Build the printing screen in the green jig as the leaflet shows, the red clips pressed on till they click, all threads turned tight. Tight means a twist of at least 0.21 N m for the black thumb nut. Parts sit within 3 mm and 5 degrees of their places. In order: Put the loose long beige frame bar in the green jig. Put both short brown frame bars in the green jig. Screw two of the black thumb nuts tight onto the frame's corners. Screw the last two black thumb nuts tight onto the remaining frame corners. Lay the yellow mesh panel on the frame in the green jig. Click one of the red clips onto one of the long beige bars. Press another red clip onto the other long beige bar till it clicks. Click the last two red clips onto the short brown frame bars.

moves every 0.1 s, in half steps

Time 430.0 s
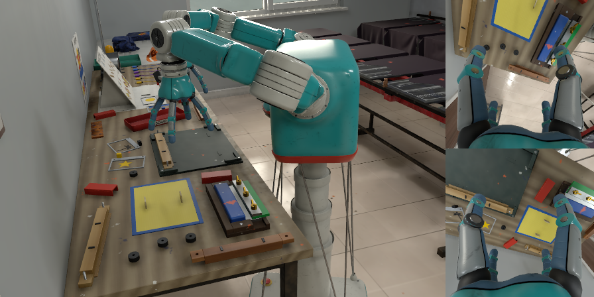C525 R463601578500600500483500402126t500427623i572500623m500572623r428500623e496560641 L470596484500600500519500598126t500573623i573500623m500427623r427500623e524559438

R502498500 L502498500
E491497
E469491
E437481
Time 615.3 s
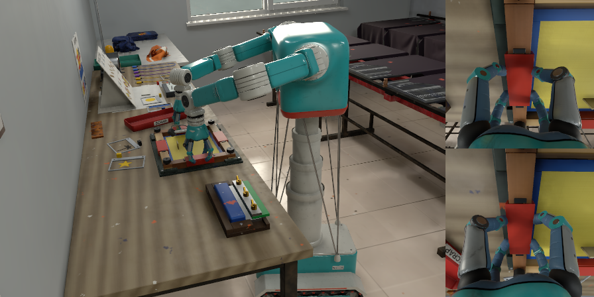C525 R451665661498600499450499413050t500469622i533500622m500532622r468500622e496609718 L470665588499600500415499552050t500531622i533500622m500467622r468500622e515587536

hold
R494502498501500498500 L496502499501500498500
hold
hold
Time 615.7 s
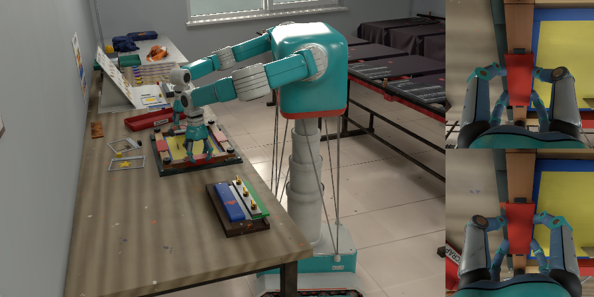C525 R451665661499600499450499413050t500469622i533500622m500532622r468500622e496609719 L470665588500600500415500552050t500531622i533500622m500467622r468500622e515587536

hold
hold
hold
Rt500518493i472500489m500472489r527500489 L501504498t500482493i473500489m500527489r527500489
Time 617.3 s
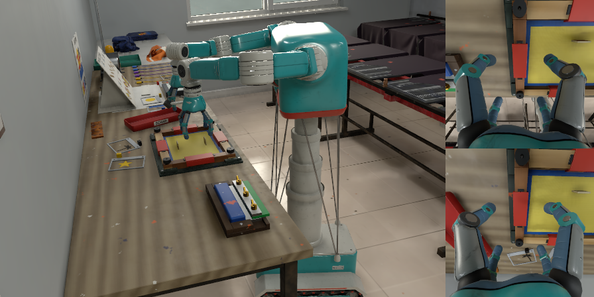C525 R451639662499600499452499413099t500443623i557500623m500556623r443500623e493596721 L470639587500600500415500552100t500557624i556500623m500444623r443500623e520576535

L500492500
hold
hold
hold
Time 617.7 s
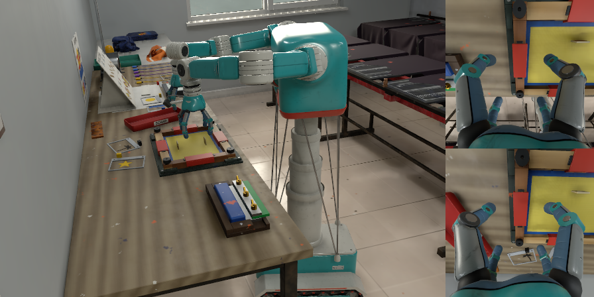C525 R451639662499600499451499413099t500443623i557500623m500556623r443500623e493596721 L470639587500600500415500552100t500557624i556500623m500444623r443500623e519576535

hold
hold
hold
hold
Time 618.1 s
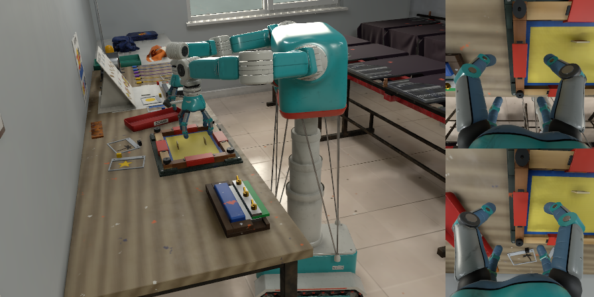C525 R451639662499600499452499413099t500443623i557500623m500556623r443500623e493596721 L470639587500600500415500552100t500557624i556500623m500444623r443500623e519576535

hold
hold
hold
L504498501
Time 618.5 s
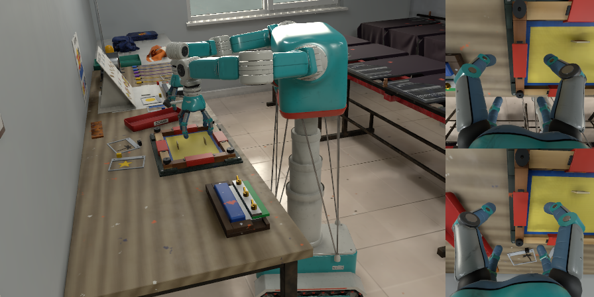C525 R451639662499600499452499413099t500443623i557500623m500556623r443500623e493596721 L470639587500600500415500552100t500557624i556500623m500444623r443500623e519576535

hold
L503498499
hold
hold
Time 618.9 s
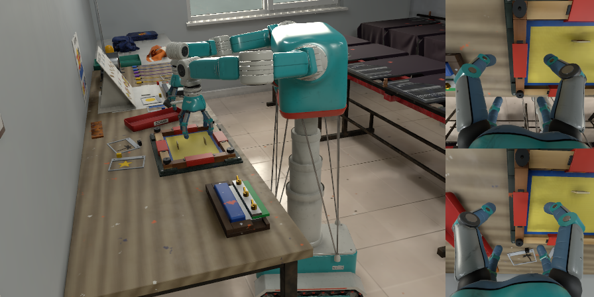C525 R451639662499600499452499413099t500443623i557500623m500556623r443500623e493596721 L470639587500600500415500552100t500557624i556500623m500444623r443500623e520576535

hold
hold
hold
hold
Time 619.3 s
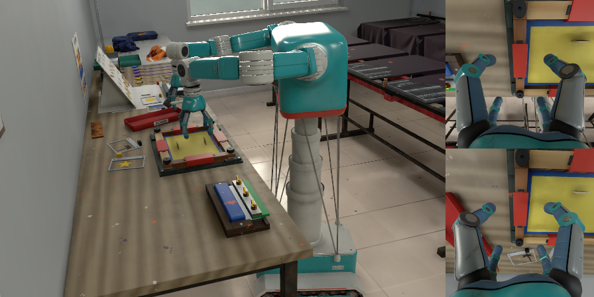C525 R451639662499600499452499413099t500443623i557500623m500556623r443500623e493596721 L470639587500600500415500552100t500557624i556500623m500444623r443500623e520576535

done
